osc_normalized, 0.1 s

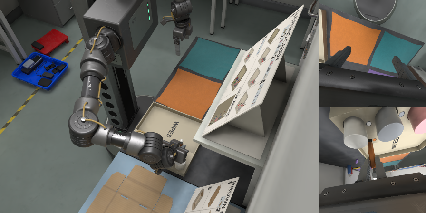R 477 -425 104, 7 70 -71, -100 10 0, 15. L 315 40 214, 0 0 -100, 0 100 0, 110. Base. Camera 735 -1026 1253, -29 53 -80, 92 39 -8

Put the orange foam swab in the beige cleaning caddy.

[0.000, -0.001, -0.005, 0.000, 0.000, 0.000, 0.82, 0.000, 0.000, 0.000, 0.000, 0.000, 0.000, -1.00, 0.000, 0.000, 0.000]
